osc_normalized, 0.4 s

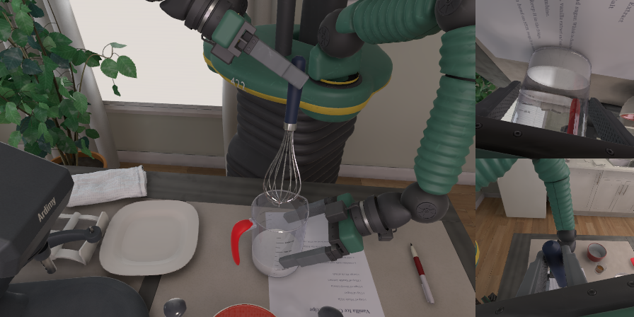R 364 311 400, -48 68 -55, 67 69 27, 24. L 398 357 70, 50 -67 -55, 80 60 0, 105. Camera 777 620 631, -53 -58 -61, -73 68 -1

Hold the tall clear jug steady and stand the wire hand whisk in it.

[0.025, 0.022, -0.377, -0.003, -0.008, -0.005, 0.99, 0.000, 0.000, 0.000, 0.000, 0.000, 0.000, -0.81]
